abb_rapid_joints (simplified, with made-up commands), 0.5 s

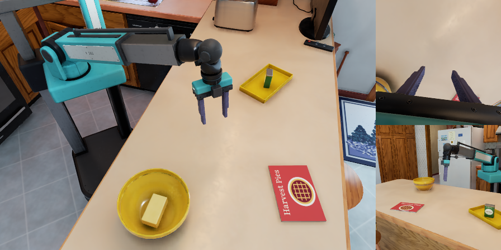R joints -35 104 204 -1 -97 42, 656 417 171, 12 5 -99, 12 99 6, 75. Torso joints 663. Camera 1219 36 877, -60 29 -74, 45 89 -2
MoveAbsJ [-35.0,103.9,203.6,-1.4,-96.7,42.0], v10, fine, tool0;
g_MoveTo 75.2;
Set_torso [663.5];

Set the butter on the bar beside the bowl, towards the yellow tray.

MoveAbsJ [-24.7,103.9,214.1,-1.0,-99.9,49.0], v300, fine, tool0;
